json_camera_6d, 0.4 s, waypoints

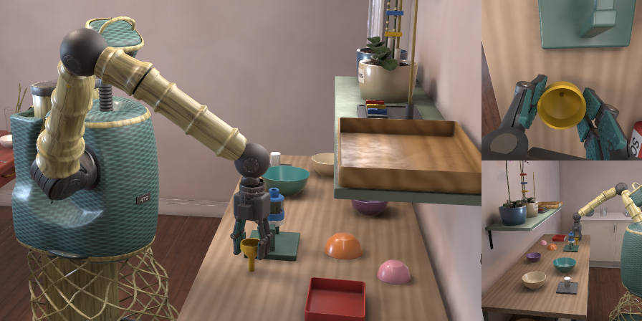R 28 222 1679, 0 96 29, 89 13 -43, 54. Camera 758, 0 -96 -29
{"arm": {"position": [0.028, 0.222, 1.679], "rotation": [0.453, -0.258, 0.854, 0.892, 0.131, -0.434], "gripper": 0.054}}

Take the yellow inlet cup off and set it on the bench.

{"arm": {"position": [0.028, 0.223, 1.680], "rotation": [0.453, -0.258, 0.854, 0.892, 0.131, -0.433], "gripper": 0.076}}
